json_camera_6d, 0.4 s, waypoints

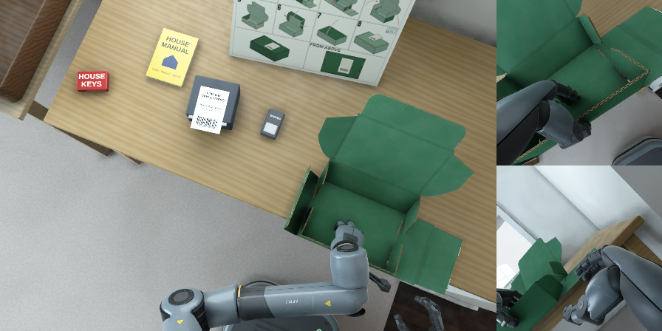R 412 369 1071, -59 -79 14, 80 -60 -2, 55, tips 17 11 124, 27 82 125, 6 82 125, -16 82 121. L 240 222 1065, -8 51 86, -36 79 -50, 53, tips 25 -38 121, 29 -106 123, 6 -110 123, -18 -107 121. Base. Camera 1888, 0 -16 -99
{"right": {"position": [0.412, 0.369, 1.071], "rotation": [-0.098, -0.102, -0.990, 0.800, -0.600, -0.018], "gripper": 0.055, "thumb": [0.017, 0.011, 0.124], "index": [0.027, 0.082, 0.125], "middle": [0.006, 0.082, 0.125], "ring": [-0.016, 0.082, 0.121]}, "left": {"position": [0.240, 0.222, 1.065], "rotation": [0.928, 0.353, -0.120, -0.363, 0.786, -0.500], "gripper": 0.053, "thumb": [0.025, -0.038, 0.121], "index": [0.029, -0.106, 0.123], "middle": [0.006, -0.110, 0.123], "ring": [-0.018, -0.107, 0.121]}, "base": [0.000, 0.000, 0.000]}

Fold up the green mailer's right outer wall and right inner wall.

{"right": {"position": [0.435, 0.355, 1.134], "rotation": [-0.092, -0.101, -0.991, 0.800, -0.599, -0.013], "gripper": 0.055, "thumb": [0.016, 0.011, 0.124], "index": [0.027, 0.082, 0.124], "middle": [0.006, 0.083, 0.124], "ring": [-0.016, 0.082, 0.121]}, "left": {"position": [0.239, 0.225, 1.073], "rotation": [0.928, 0.351, -0.124, -0.361, 0.765, -0.533], "gripper": 0.053, "thumb": [0.024, -0.041, 0.120], "index": [0.029, -0.106, 0.123], "middle": [0.006, -0.116, 0.123], "ring": [-0.018, -0.107, 0.121]}, "base": [0.000, 0.000, 0.000]}
